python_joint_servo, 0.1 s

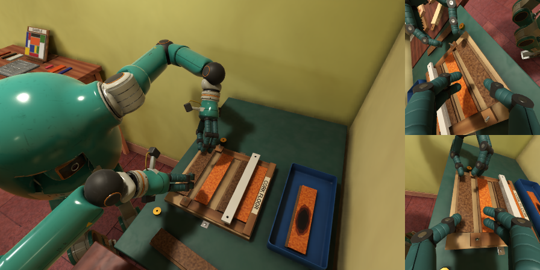R joints 105 14 -57 99 78 -61 60, 324 290 70, -22 73 -64, 80 51 31, 38, tips 0 -29 145, 12 27 146, -12 27 146. L joints -46 47 76 137 124 -66 -18, 243 408 62, 47 -47 -75, -84 3 -55, 39, tips 0 29 146, 12 -27 146, -12 -28 146. Torso joints 302. Base. Camera 700 172 585, -66 34 -68, 49 87 -5
right.servo_j([1.830, 0.236, -0.999, 1.729, 1.361, -1.062, 1.046])
right.gripper.move(0.038)
right.move_thumb(0.000, -0.029, 0.145)
right.move_index(0.012, 0.027, 0.146)
right.move_middle(-0.012, 0.027, 0.146)
left.servo_j([-0.797, 0.816, 1.328, 2.385, 2.160, -1.160, -0.323])
left.gripper.move(0.039)
left.move_thumb(0.000, 0.029, 0.146)
left.move_index(0.012, -0.027, 0.146)
left.move_middle(-0.012, -0.028, 0.146)
torso.move(0.302)
base.move(0.000, 0.000, 0.000)

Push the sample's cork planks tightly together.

right.servo_j([1.837, 0.191, -1.044, 1.715, 1.341, -1.041, 0.922])
right.move_index(0.012, 0.027, 0.147)
left.servo_j([-0.832, 0.744, 1.241, 2.360, 2.244, -1.099, -0.170])
left.move_thumb(0.000, 0.028, 0.145)
left.move_middle(-0.012, -0.027, 0.146)
